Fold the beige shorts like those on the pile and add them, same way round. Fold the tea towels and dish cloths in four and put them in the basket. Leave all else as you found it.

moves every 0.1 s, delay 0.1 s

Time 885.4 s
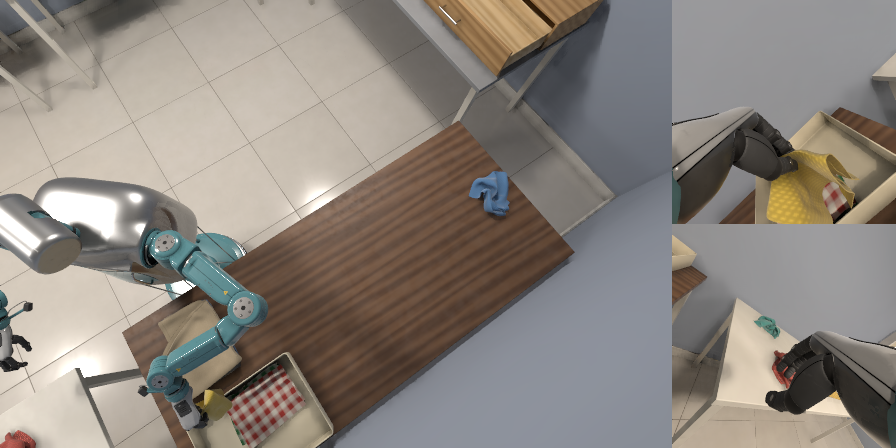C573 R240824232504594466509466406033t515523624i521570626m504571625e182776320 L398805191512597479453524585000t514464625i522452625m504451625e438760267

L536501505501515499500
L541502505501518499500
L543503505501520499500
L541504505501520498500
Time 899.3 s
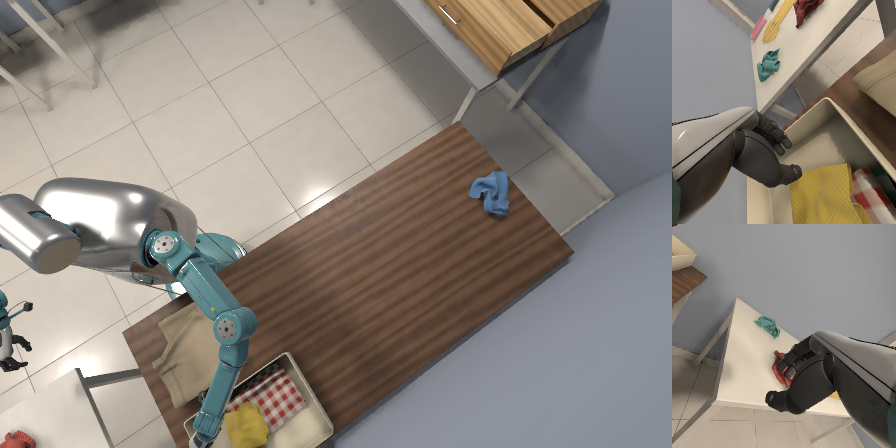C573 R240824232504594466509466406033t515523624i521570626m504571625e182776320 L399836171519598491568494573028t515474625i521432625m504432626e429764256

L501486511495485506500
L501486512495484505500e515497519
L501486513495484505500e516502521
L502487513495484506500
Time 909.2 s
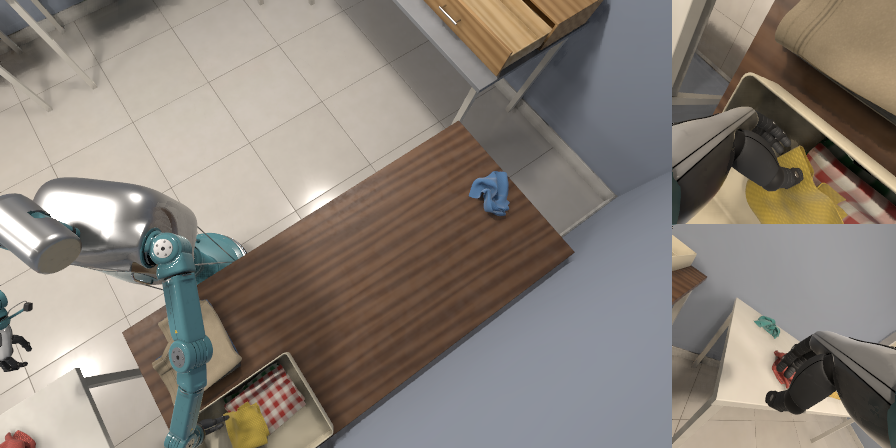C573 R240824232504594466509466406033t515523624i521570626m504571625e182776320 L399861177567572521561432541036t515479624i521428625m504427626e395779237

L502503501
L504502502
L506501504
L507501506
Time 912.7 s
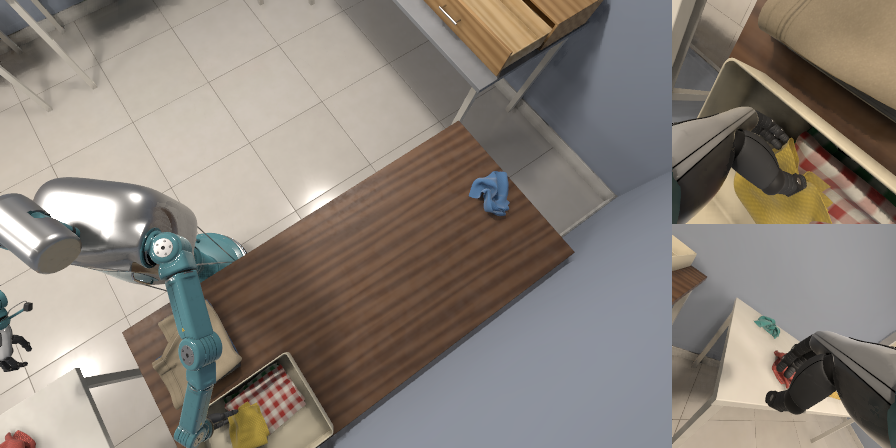C573 R240824232504594466509466406033t515523624i521570626m504571625e182776320 L405862181566572520561432542054t515488624i521419625m504419626e402776239

L501494498494500511500
L500494497493499514500
L500494497493499515500
L499496498492499515500
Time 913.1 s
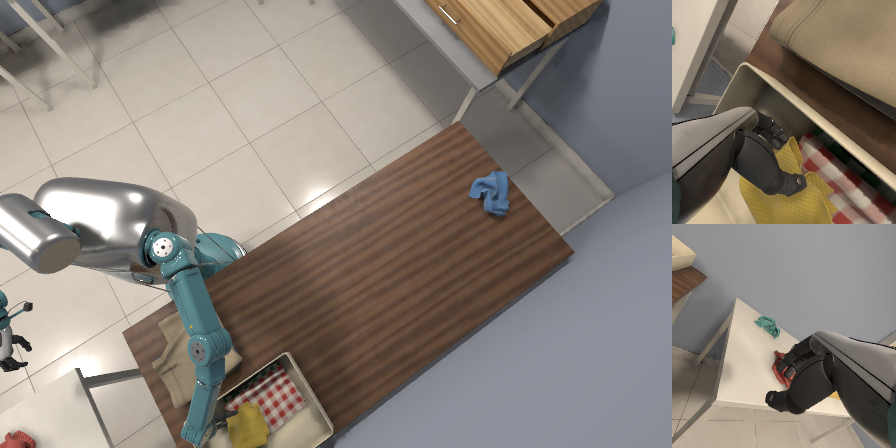C573 R240824232504594466509466406033t515523624i521570626m504571625e182776320 L404860180555582514569445547054t515488624i521419625m504419626e411774243

L498497498491500514500
L498498498491500514500
L498499499493500511500
L499499499495500508500
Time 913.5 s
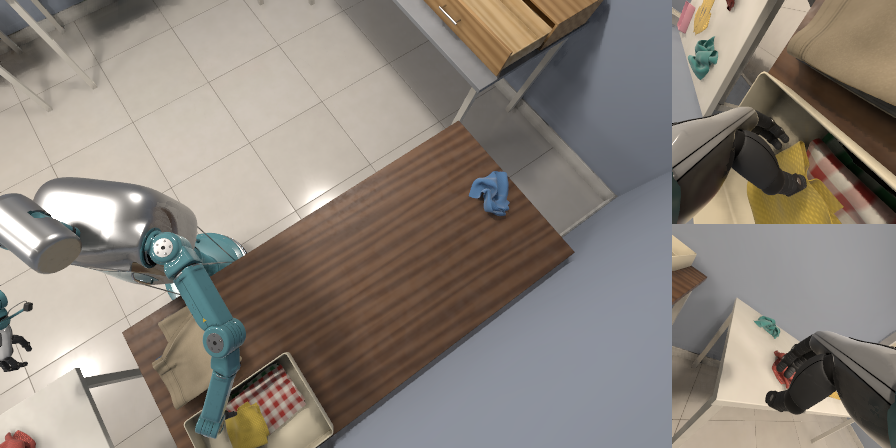C573 R240824232504594466509466406033t515523624i521570626m504571625e182776320 L403859178537593503578467552054t515488624i521419625m504419626e420775249

L499500499497500505500
L500500500
hold
hold
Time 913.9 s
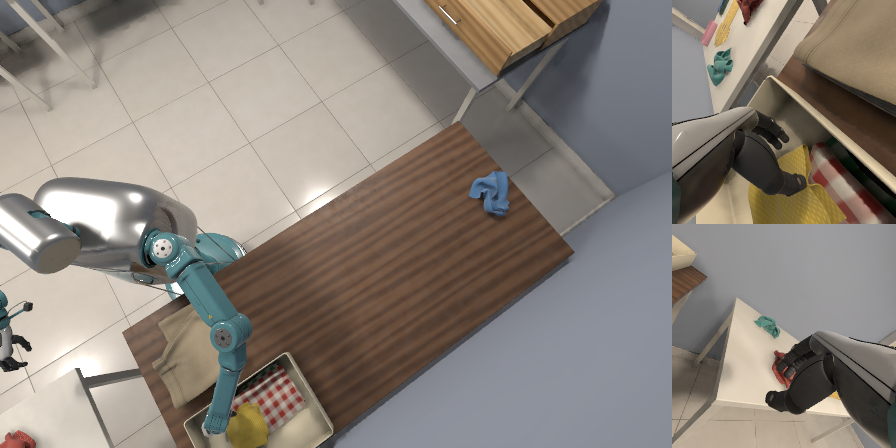C573 R240824232504594466509466406033t515523624i521570626m504571625e182776320 L402859178529596499581476554054t515488624i521419625m504419626e424776251

hold
L499501499
L498502498500500501500
L497503498499500502500
L497503498498500502500
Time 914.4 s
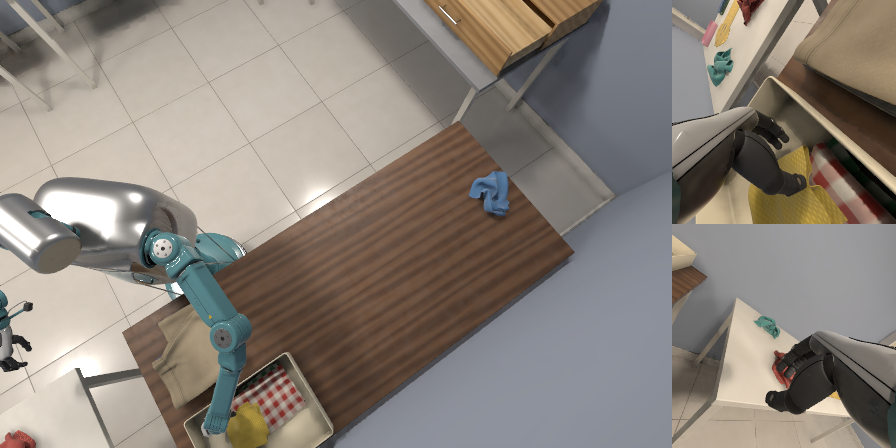C573 R240824232504594466509466406033t515523624i521570626m504571625e182776320 L401859177529596499581476554054t515488624i521419625m504419626e423776251

L497504498499500502500
L497504498499499502500
L497504498499500502500
L498504498499500501500
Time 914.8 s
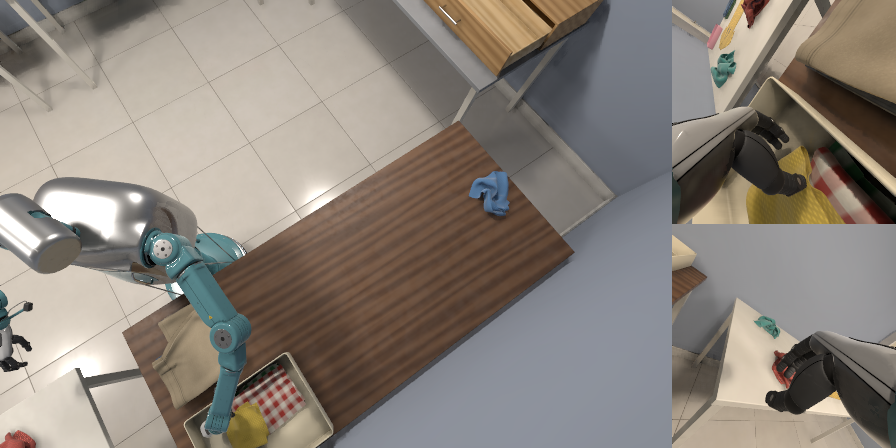C573 R240824232504594466509466406033t515523624i521570626m504571625e182776320 L400861176526596497581480555054t515488624i521419625m504419626e423778251

L498505499499500501500
L498505499
L498505499
hold
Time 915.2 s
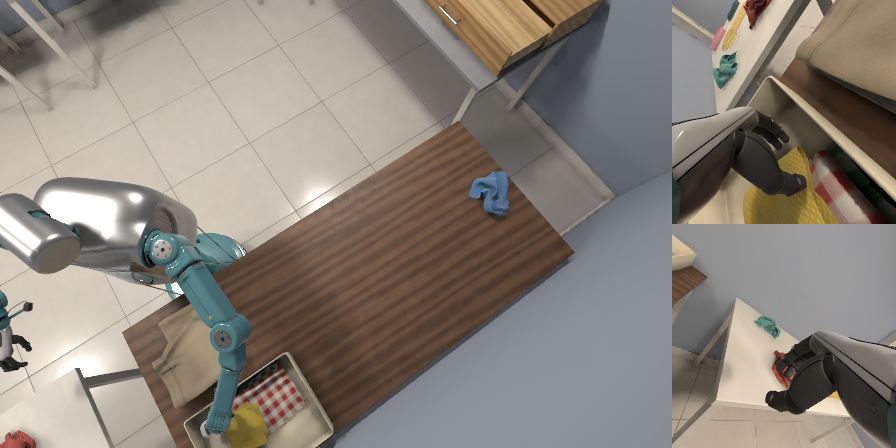C573 R240824232504594466509466406033t515523624i521570626m504571625e182776320 L399863176525597496581482555054t515488624i521419625m504419626e422779251

L499502499
hold
L500500500
hold
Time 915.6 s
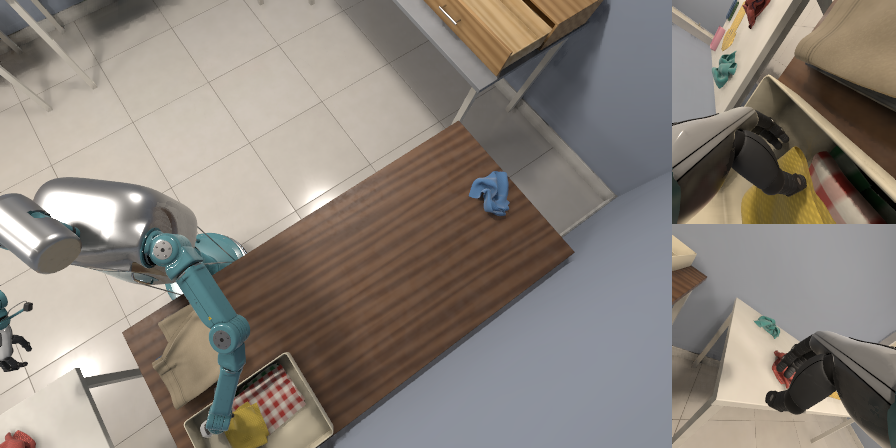C573 R240824232504594466509466406033t515523624i521570626m504571625e182776320 L399864176525597496582482555054t515488624i521419625m504419626e421780250

L500498500500500501500t500496500i500503500m500503500
L500490500499499502500t500491500i500508500m500509500
L501481500499498504500t500498500i500502500m500502500
L500471501498498505500t500494500i500503500m500502500e514484508
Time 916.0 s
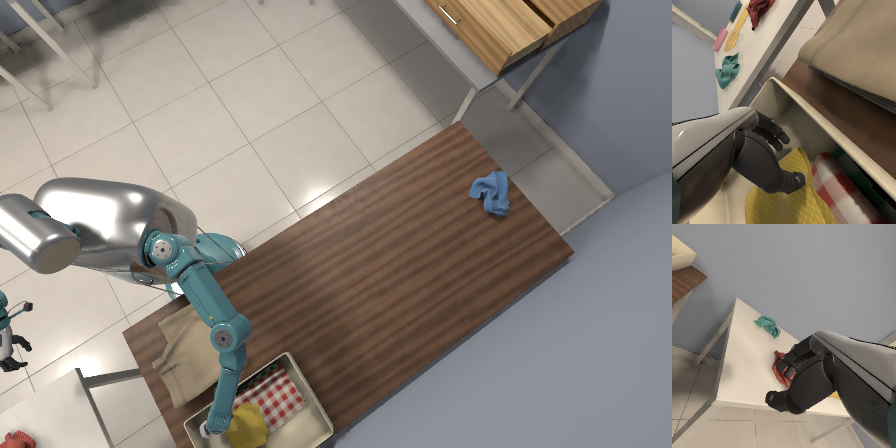C573 R240824232504594466509466406033t515523624i521570626m504571625e182776320 L399861175523597495581484556044t515483624i521424625m504424626e422779251

L500466502498497506500t500499500i500502500m500503500e516483510
L500466502498493507500t500496500i500505500m500506500e517483513
L500469503497489508500t500496500i500505500m500506500e517484514
L499472505496486508500t500496500i500505500
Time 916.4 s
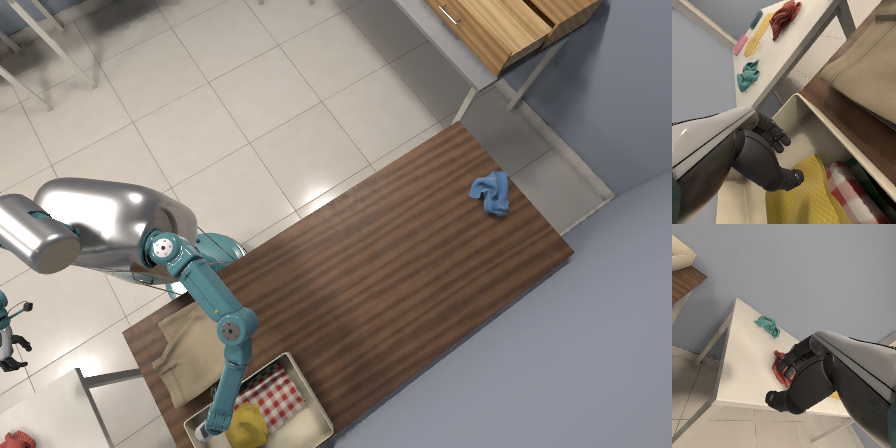C573 R240824232504594466509466406033t515523624i521570626m504571625e182776320 L398849176515599493579492561040t515481624i521426625m504427626e429773255

L497473507496485508500t500499500i500501500
L495475509496484508500t500496499i500503499m500503499
L494476511496484508500t500498500i500501500m500501500
L493477513497484508500t500498500i500502500
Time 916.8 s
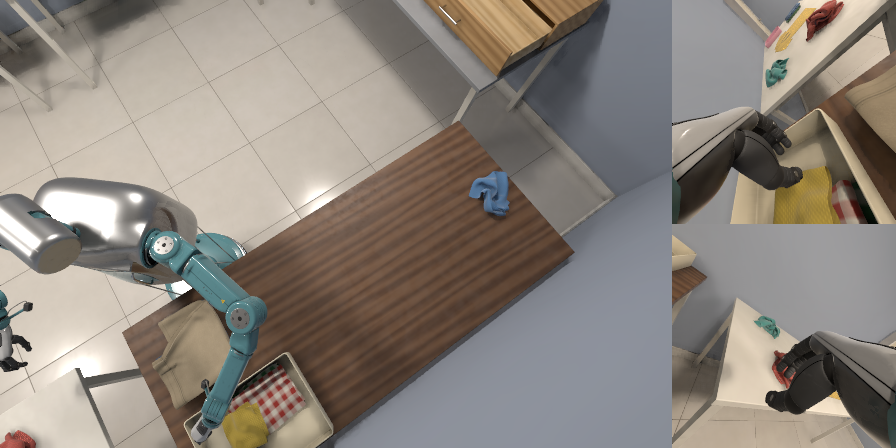C573 R240824232504594466509466406033t515523624i521570626m504571625e182776320 L396836179505599489562506578031t515476624i521430625m504431625e436766263

L492478514497484508500t500495499i500503499m500501499
L489479516496485507500t500500501i500500501m500499500
L486480519495487506500t500501500i500499500
L483481523495489506500i500498501
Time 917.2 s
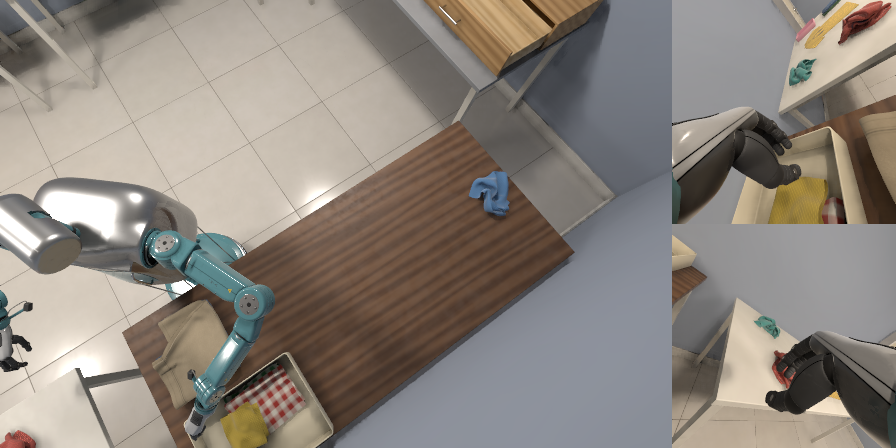C573 R240824232504594466509466406033t515523624i521570626m504571625e182776320 L392827185497599483543516589028t515474624i521432625m504431625e442764272

L481482525495489506500
L483486522496491505500
L487489516497493503500
L493494508
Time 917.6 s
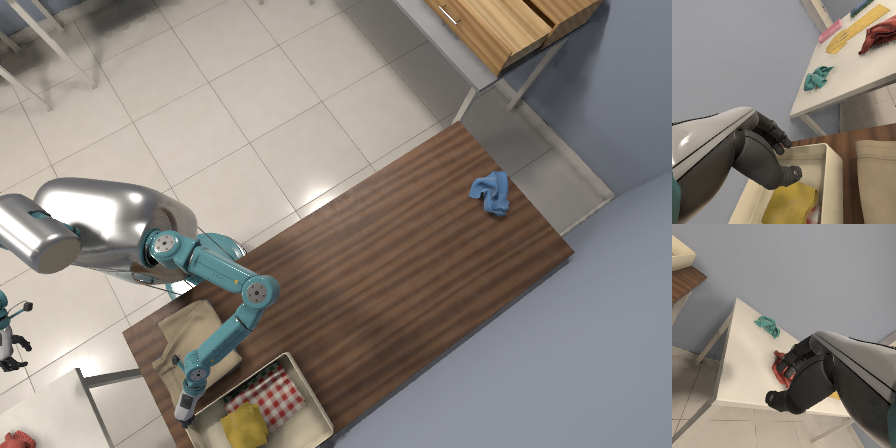C573 R240824232504594466509466406033t515523624i521570626m504571625e182776320 L385820195493597476528525593030t515476624i521430626m504431625e446765279

L498499503499499501500
hold
L500500500
B499501501
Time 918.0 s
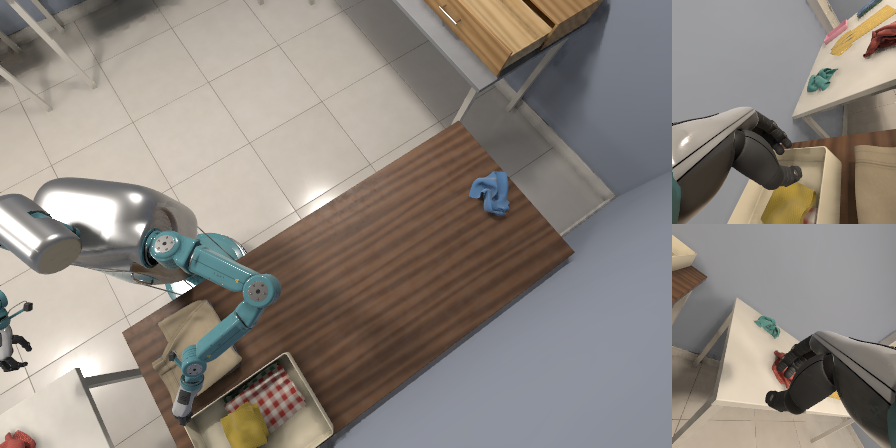C573 R240824232504594466509466406033t515523624i521570626m504571625e182776320 L384819196492596474526527593030t515476624i521430626m504430625e446765280

B494506506
B486516515
B476526525
B468535533
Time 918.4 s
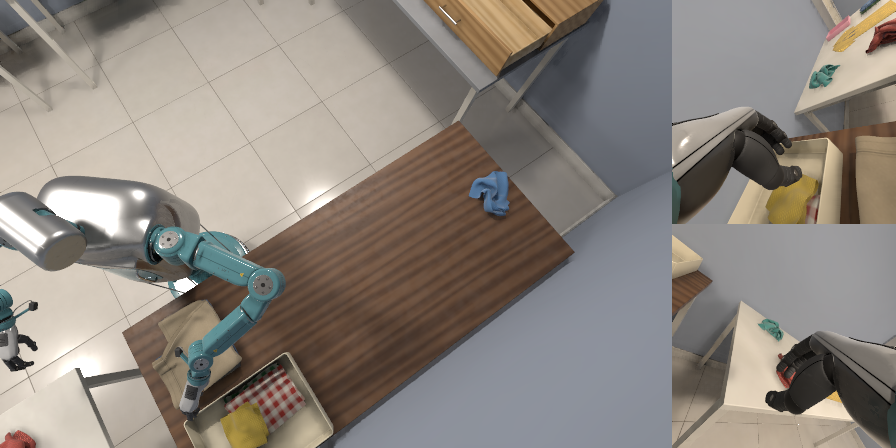C573 R248824233505594467512466407033t515523624i521570626m504571625e186776320 L392819201494596474523527594031t515476624i521430626m504430625e450765285

B462541539
B459543542
B460542542
B464539538
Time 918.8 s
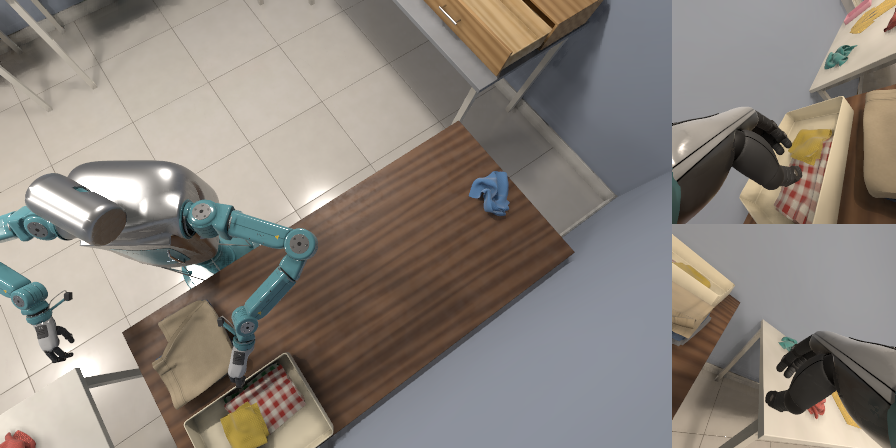C573 R280824241509594467523466409033t515523624i521570626m504571625e206776319 L427819226496596473512527596031t515476624i521430626m504430625e473765314

B470532531
B478523522
B489512512
B496506506
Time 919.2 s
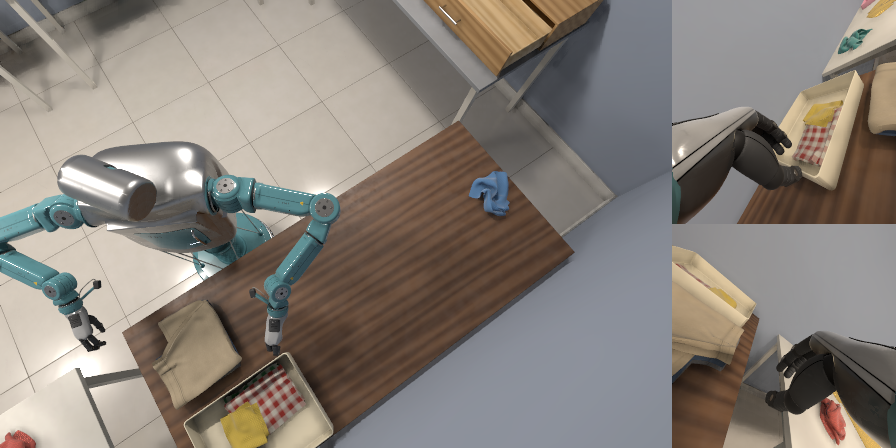C573 R302824249511594468531466411033t515523624i521570626m504571625e224776320 L450819247498596473504527596031t515476624i521430626m504430625e490765341

B494511510
B487523520
B479536530
B473545537
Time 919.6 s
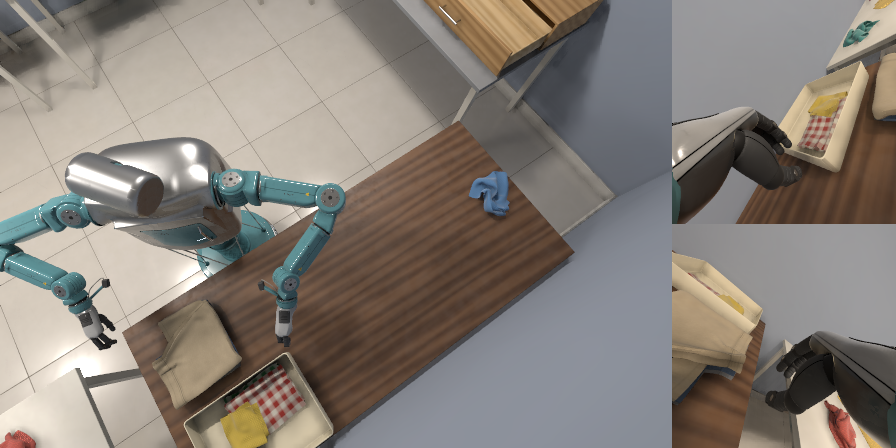C573 R313824250513594469535466412033t515523624i521570626m504571625e231776319 L460819255500596473500527596031t515476624i521430626m504430625e496765350

B470550541
B469551542
B471548540
B475541535
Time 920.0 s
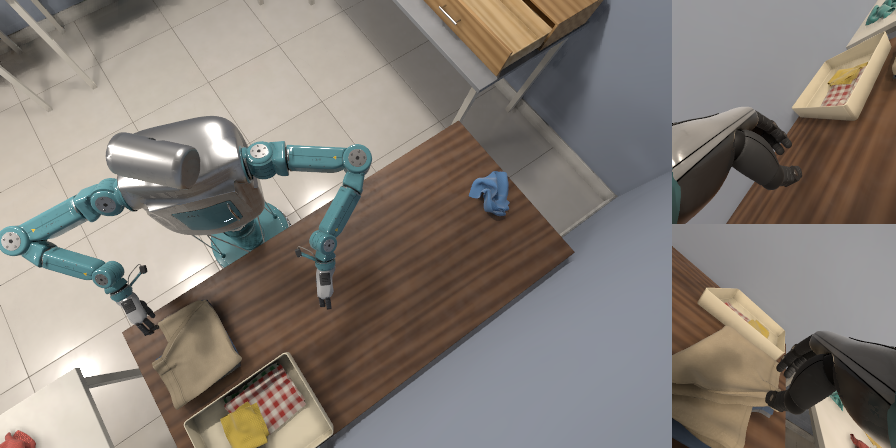C573 R347824262517594471545466417033t515523624i521570626m504571625e256776320 L493819285503596473488527596031t515476624i521430626m504430625e515765383

B481532527
B488521518
B495509508
B498506502
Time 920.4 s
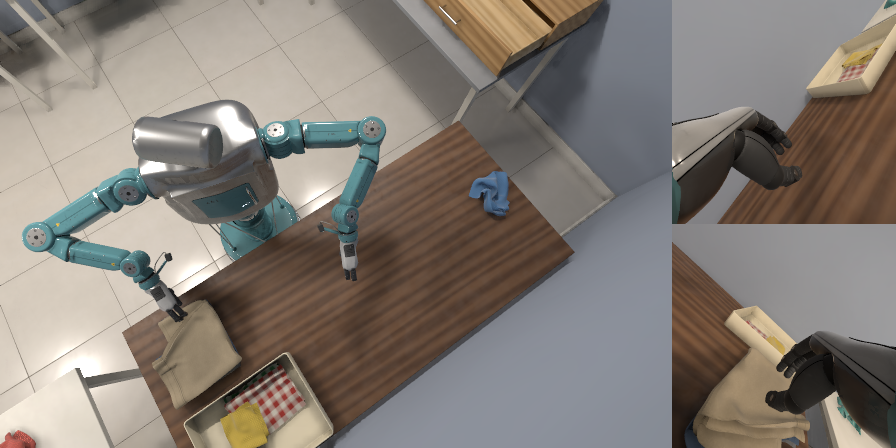C573 R366824271519594472551466421033t515523624i521570626m504571625e273776322 L510819304505596473481527594031t515476624i521430626m504430625e527765407

B498512502
B495524505
B493535507
B491544509
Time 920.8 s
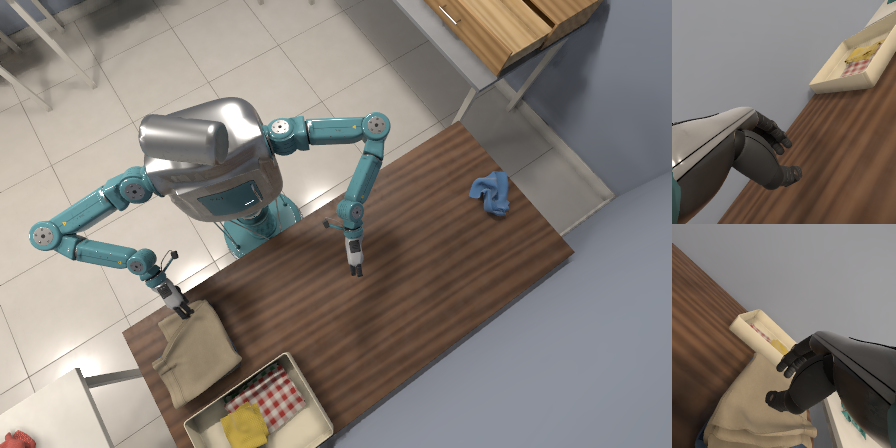C573 R373824274519594472552466421033t515523624i521570626m504571625e279776324 L517819309506596474480527594031t515476624i521430626m504430625e531765411

B489551511
B487557512
B486561513
B486564514
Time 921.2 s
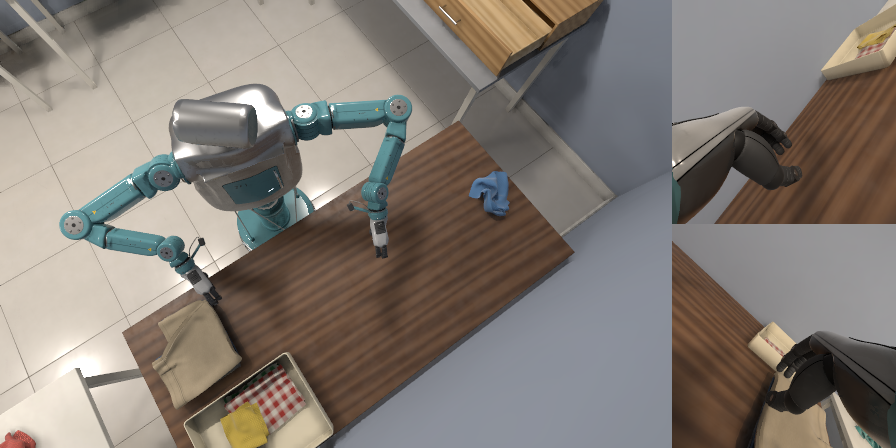C573 R393824285520594473554466423033t515523624i521570626m504571625e300776333 L536819323506596474477527594031t515476624i521430626m504430625e549765428

B486566514
B486565514
B486563513
B486560513
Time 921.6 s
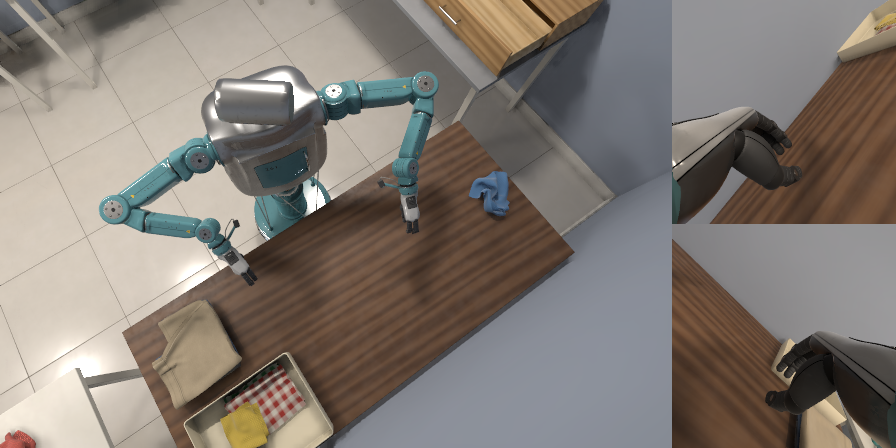C573 R427824303521594474558466426033t515523624i521570626m504571625e327776345 L567819349507596474473527592031t515476624i521430626m504430625e572765450

B488555512
B489548510
B491541508
B493532507
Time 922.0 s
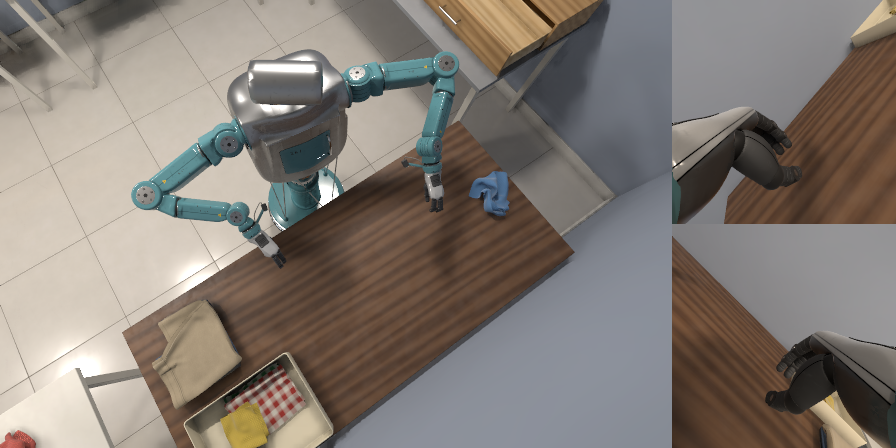C573 R449824318522594474560466428033t515523624i521570626m504571625e350776356 L589819368508596474470527591031t515476624i521430626m504430625e591765471

B496522505
B498512503
B499506501
B499508502
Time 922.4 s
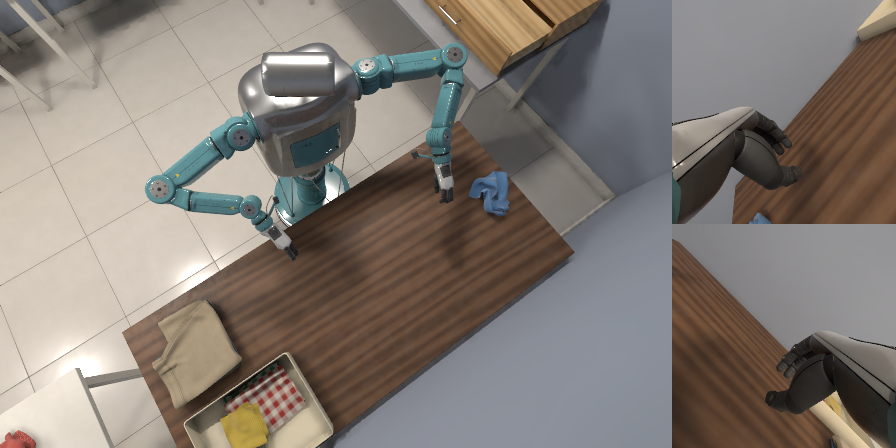C573 R458824323522594475561466428033t515523624i521570626m504571625e359776362 L596819375508596474468527591031t515476624i521430626m504430625e599765480

B498518504
B498530506
B497541508
B496549509
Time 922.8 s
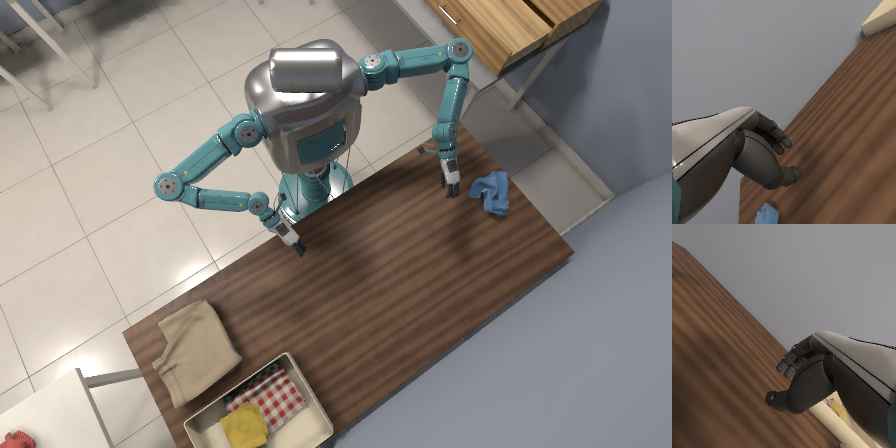C573 R467824328523594475562466429033t515523624i521570626m504571625e366776364 L605819381509596475467527591031t515476624i521430626m504430625e605765485

B495556511
B494561512
B494565513
B494567513
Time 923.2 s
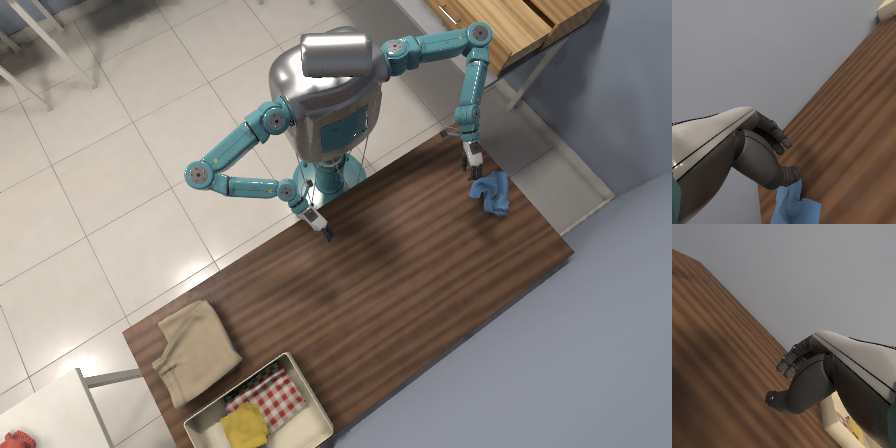C573 R492824342524594476564466431033t515523624i521570626m504571625e389776374 L628819400510596475464527589031t515476624i521430626m504430625e623765502

B494567513
B494565513
B494561513
B495556512
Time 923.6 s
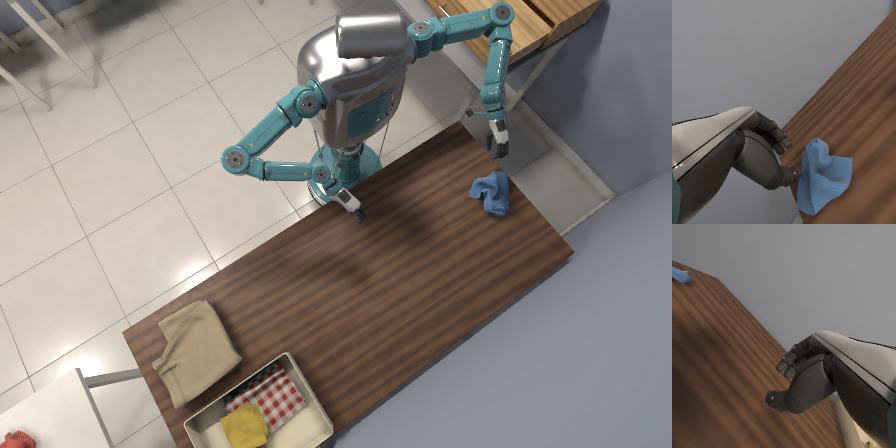C573 R518824357524594477567466434033t515523624i521570626m504571625e416776388 L651819420511596475461527588031t515476624i521430626m504430625e646765525

B496550510
B496543508
B497534507
B498524505
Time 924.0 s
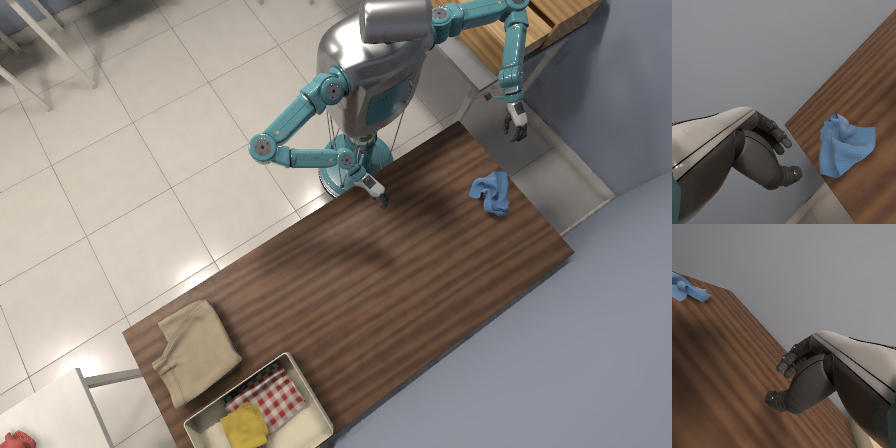C573 R541824373525594477569466436033t515523624i521570626m504571625e437776398 L673819440511596476458527587031t515476624i521430626m504430625e662765543

B499513503
L498500498501500500500
hold
hold
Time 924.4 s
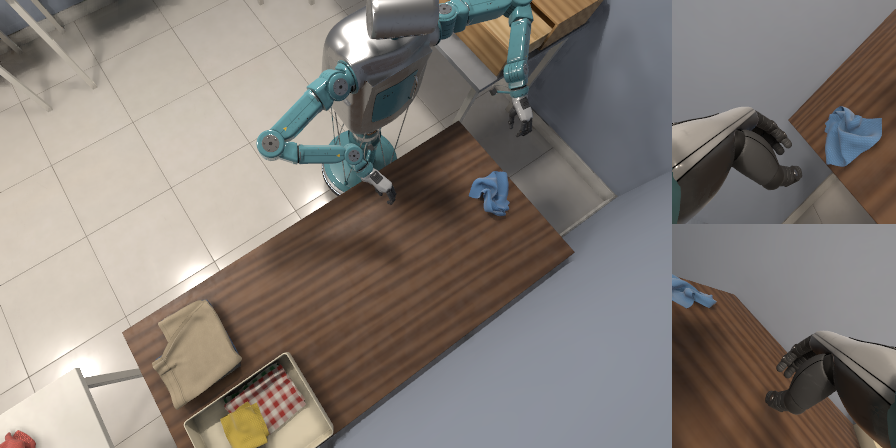C573 R546824376525594478569466437033t515523624i521570626m504571625e444776402 L676819444511596476457526587031t515476624i521430626m504430625e667765549

L501500501
hold
hold
hold
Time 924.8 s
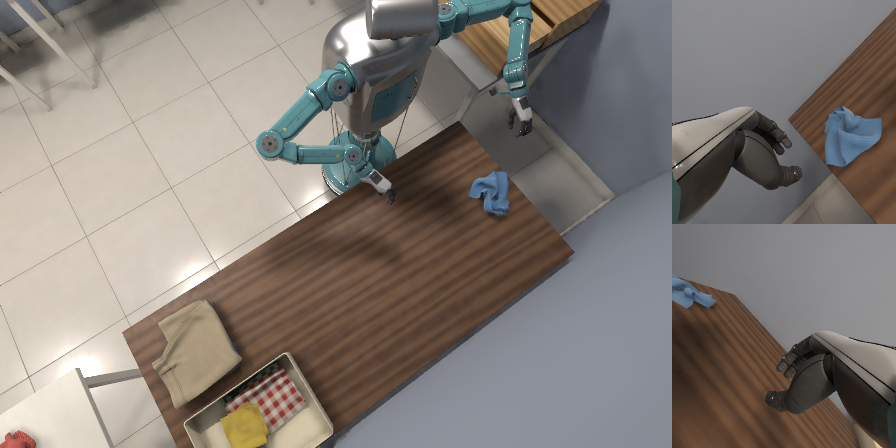C573 R546824375525594478569466437033t515523624i521570626m504571625e443776402 L676819444511597476457526587031t515476624i521430626m504430625e667765549

B503501500
B514506500
B529513500
B540518500
B544519499
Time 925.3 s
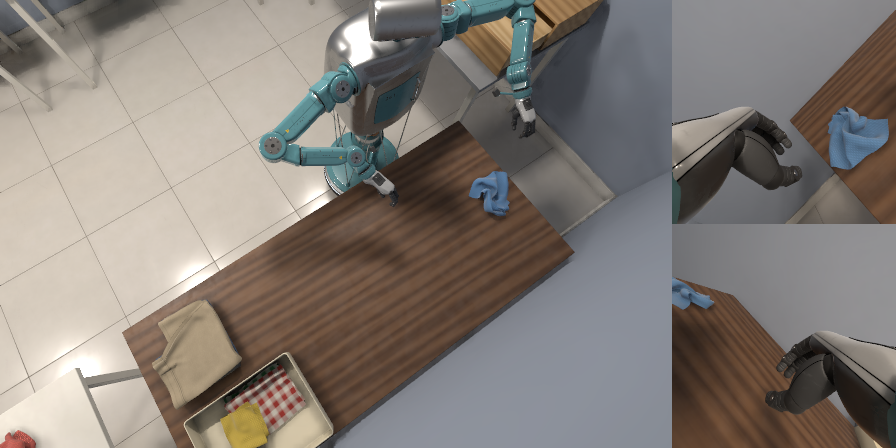C573 R550824372526594477569466437033t515523624i521570626m504571625e449776398 L681818441512596476457527586031t515476624i521430626m504430625e672765545

B540518499
B529513500
B513506500
hold
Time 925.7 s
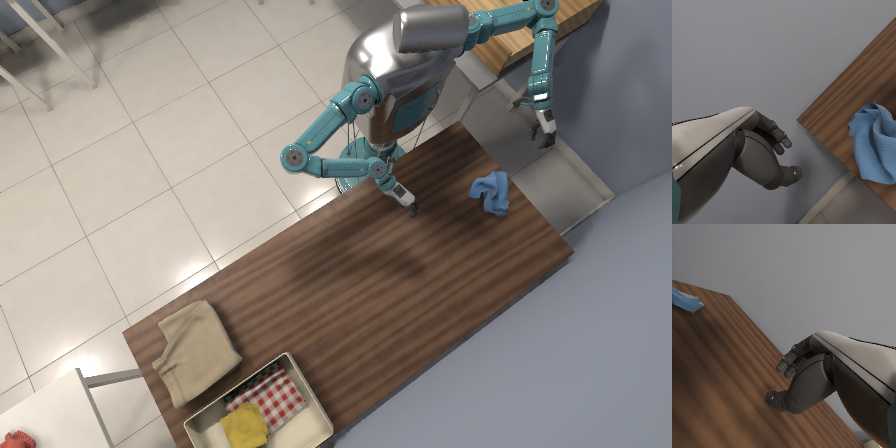C573 R567824362525594478569466436033t515523624i521570626m504571625e465776389 L698819431511597477457526587031t515476624i521430626m504430625e688765536

hold
hold
hold
hold
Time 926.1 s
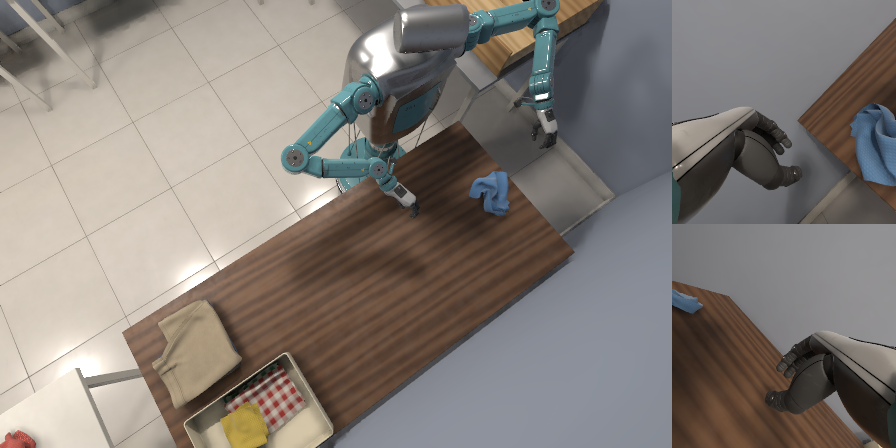C573 R567824363525594478569466436033t515523624i521570626m504571625e465776389 L698819431512596476457526587031t515476624i521430626m504430625e688765535

hold
hold
hold
Le499507501
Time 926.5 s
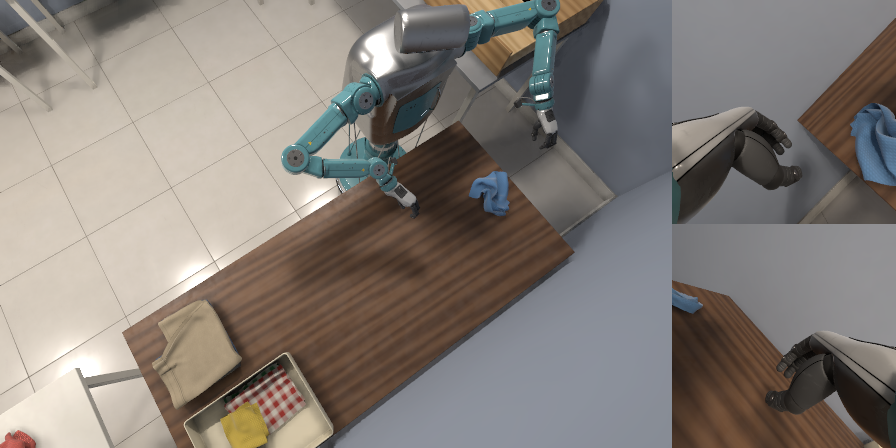C573 R567824362525594478569466436033t515523624i521570626m504571625e465776389 L698819431511596476457526587031t515476624i521430626m504430625e688765535

Le499511502
Le499511502
hold
Le499509501
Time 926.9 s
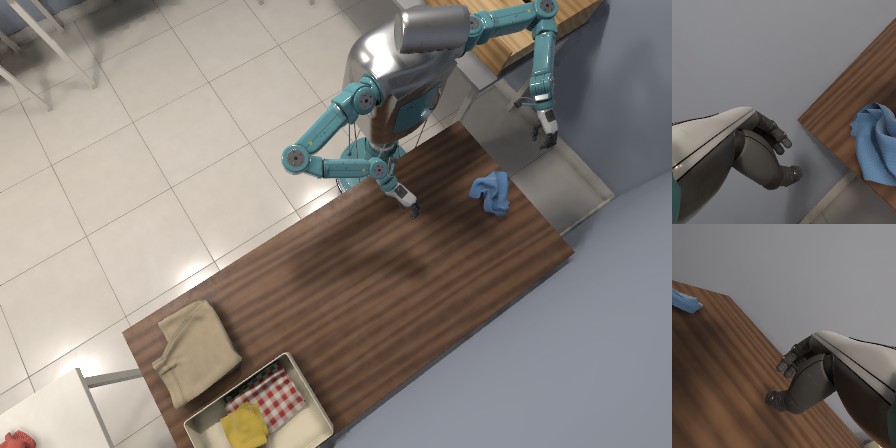C573 R567824362525594478569466436033t515523624i521570626m504571625e465776389 L698819431511597476457526587031t515476624i521430626m504430625e688769536

hold
Le499510501
Le498513501
hold
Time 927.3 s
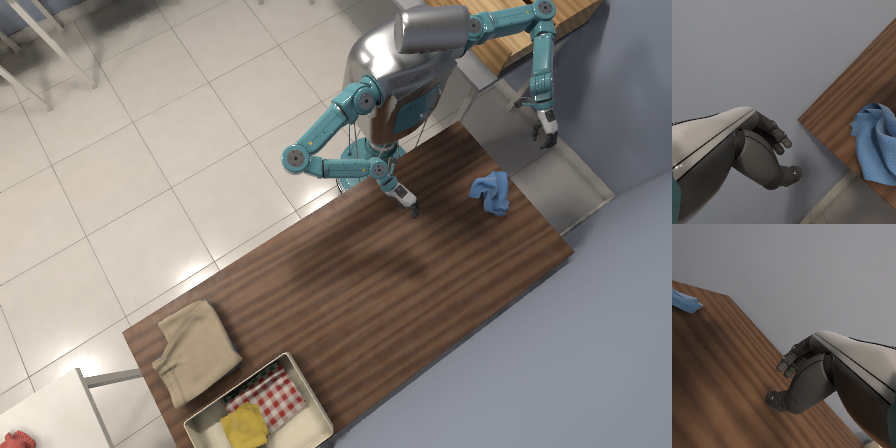C573 R567824362525594478569466436033t515523624i521570626m504571625e465776389 L698819431511596476457526587031t515476624i521430626m504430625e688772536

Le498511501
hold
L500501500e498513500
Le498514499
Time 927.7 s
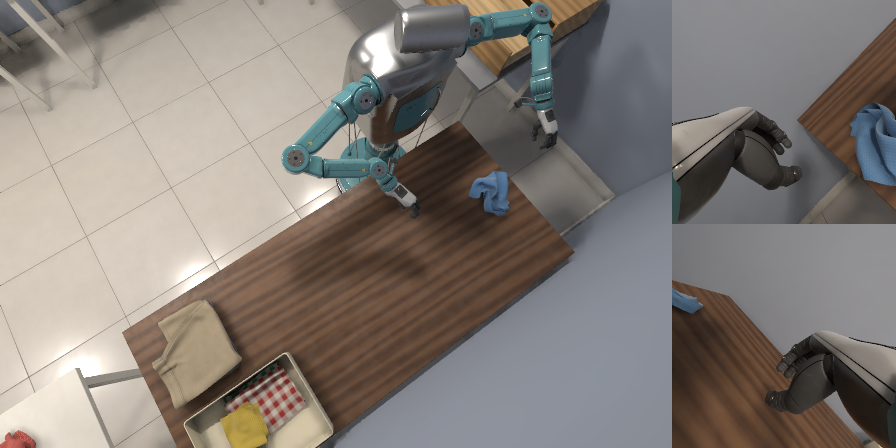C573 R567824362525594478569466436033t515523624i521570626m504571625e465776389 L698819431511597477457526587031t515476624i521430626m504430625e687777537

Le497517500
Le496518499
Le495520499
Le495521498
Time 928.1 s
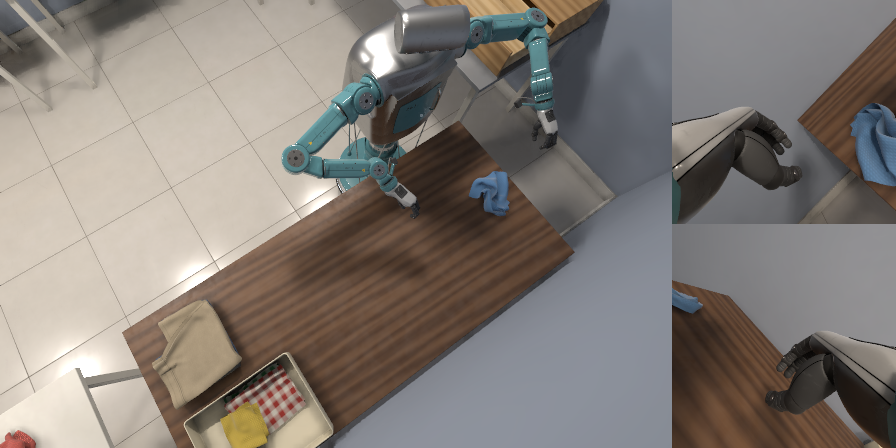C573 R567824362525594478569466436033t515523624i521570626m504571625e465776389 L698819431511597476458526587031t515476624i521430626m504430625e686783537

Rt500501500i500499500m500498500 Le494524497
R506500503500498500500t500502500i500497500m500499500 L499502500499503500500e494517501
R514500508500495501500t501500500i500499500 L498505501497507499500e495504508
R523502513501491502500t500501500 L498508502496511499500
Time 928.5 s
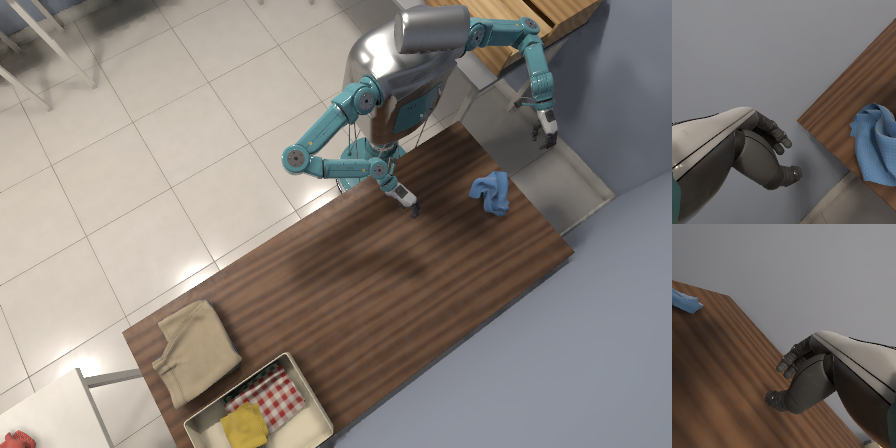C573 R568824363526594478570466437031t515523624i521569626m504570625e465777388 L698819431511596476459527587031t515476624i521430626m504430625e684792536

R530503517501489502500 L497511502495514500500
R534505518501488502500 L497513501493516500500
R535506518501487502500 L497513501493517499500
R534506517501487502500 L497513502493516499500
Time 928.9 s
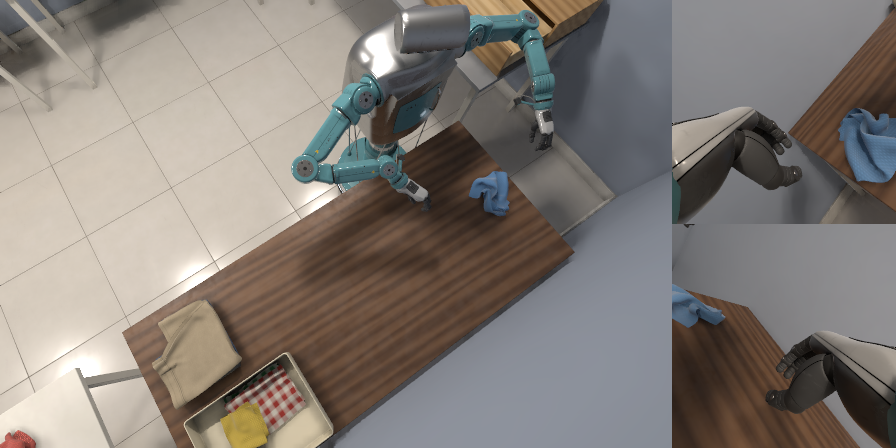C573 R580825370526595483579469448030t515524624i521569626m504570625e474785383 L696823431506594467477534591031t515476624i521430626m504430625e682788542

R534506516501487502500 L497514501493516499500
R533508516501487503500 L498515500494516499500
R534508516501488503500 L499515500494516499500
R534509516502488502500e534509490 L498515500493516500500
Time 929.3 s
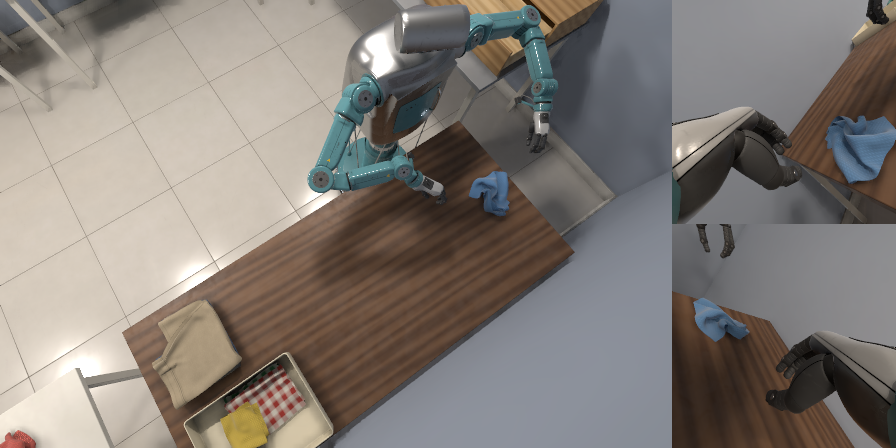C573 R594828377525596489589473464030t515524624i521569626m504570625e488793378 L695829431499590457499543590031t515476624i521430626m504430625e682786543

R533509516501487502500 L498515499493517500500
R533510515501487502500 L498515498493517501500
R533512515501486502500 L498516498494517502500
R534513514500486503500 L499517498494517502500
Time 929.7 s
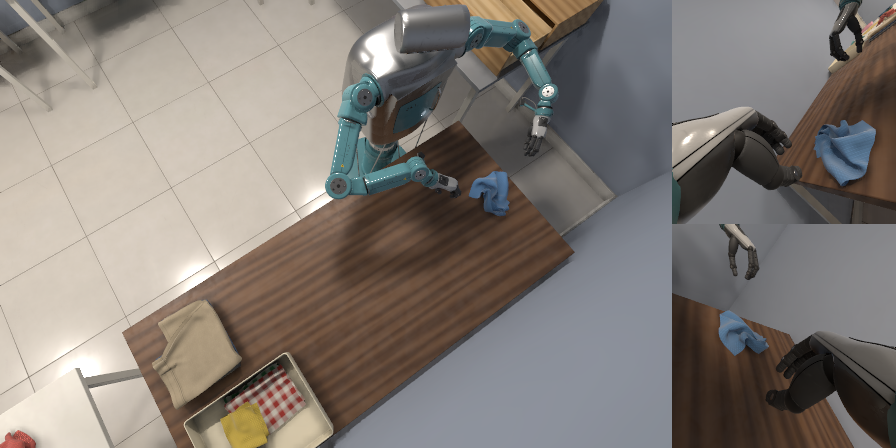C573 R608832384523597495595477480030t515524624i521569626m504570625e503797374 L694835431487586450519551584031t515476624i521430626m504430625e679800539

R533515513500486503500 L499517497494517502500
R533516513500486503500 L499518497495516503500
R533518512500486502500 L499518497496516503500
R534519512500486502500 L499518496495516502500
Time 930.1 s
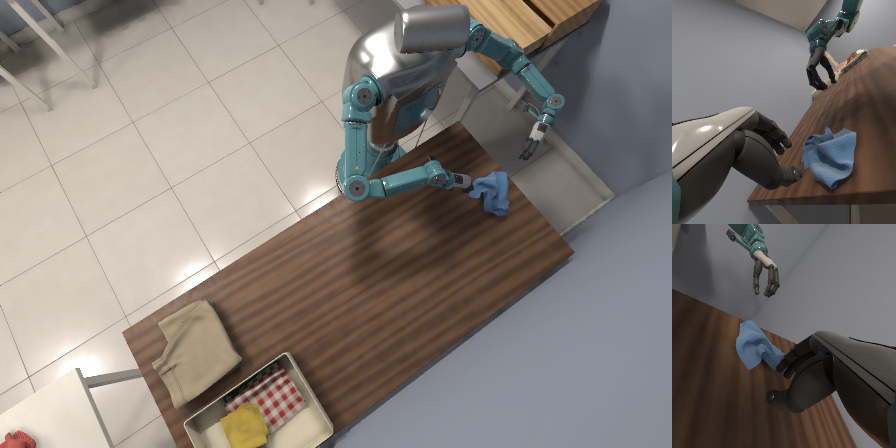C573 R622839390519598500598481501030t515524624i521569626m504570625e519799373 L693843430472581448536559572031t515476624i521430626m504430625e676810526

R534520512500486503500 L500519496495517502500
R528517510500489502500 L500517496496514502500
R521513507500492501500 L500513497497511502500
R512509504500495501500e516498503 L499507499499506501500
